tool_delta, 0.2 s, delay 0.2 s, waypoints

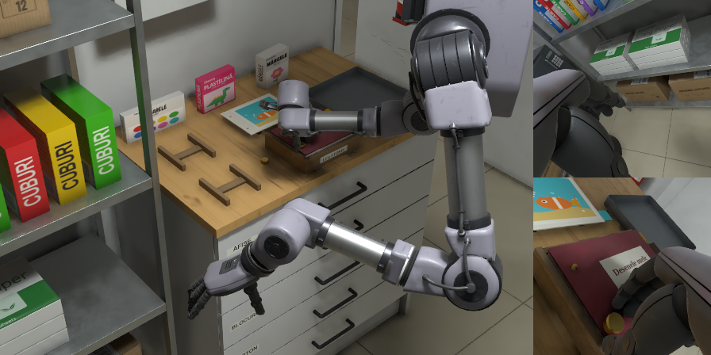R 88 1165 1743, -1 100 -1, 42 1 91, 29, tips 15 24 124, 22 69 125, 5 68 125, -11 40 64, -27 37 58. L -74 1060 1041, 0 100 0, 98 0 -19, 96, tips 15 12 123, 26 -105 124, 5 -106 125, -16 -106 122, -40 -102 103. Base. Camera 1239, 0 59 81, 100 0 0

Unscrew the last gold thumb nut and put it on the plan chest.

R502501501498499569491t500505500i500495500m500496500r500500502l500500501 L500500500500500500500 B500500499
